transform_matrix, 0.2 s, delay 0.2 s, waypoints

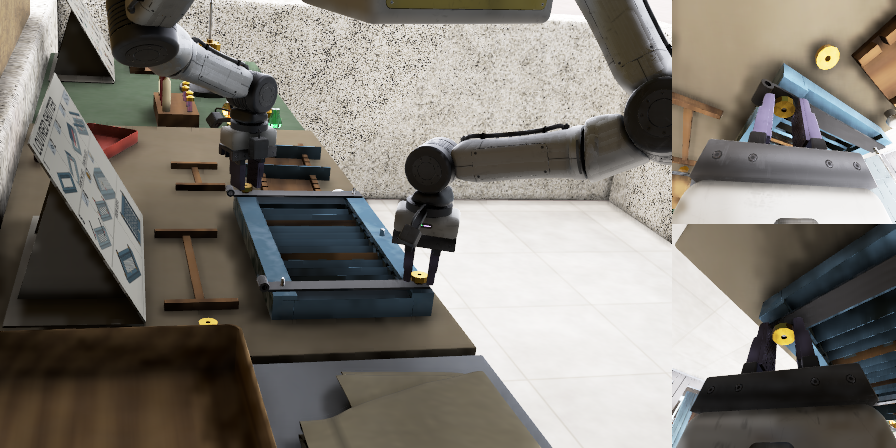R 14 -64 863, 0 1 -100, 67 74 0, 25. L 471 4 869, 0 0 -100, 6 -100 0, 25. Base. Camera -954 761 1412, 77 -53 -36, -53 -84 9
right matrix: -0.745 0.667 -0.001 0.014 0.667 0.745 0.006 -0.064 0.005 0.003 -1.000 0.863; gripper: 0.025
left matrix: 0.998 0.057 0.002 0.471 0.057 -0.998 0.000 0.004 0.002 0.001 -1.000 0.869; gripper: 0.025
base: 0.000 0.000 0.000

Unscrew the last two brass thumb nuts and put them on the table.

right matrix: -0.912 0.410 0.001 0.013 0.410 0.912 0.004 -0.064 0.000 0.004 -1.000 0.864; gripper: 0.020
left matrix: 0.935 0.356 0.002 0.471 0.356 -0.935 0.000 0.003 0.002 0.001 -1.000 0.868; gripper: 0.021
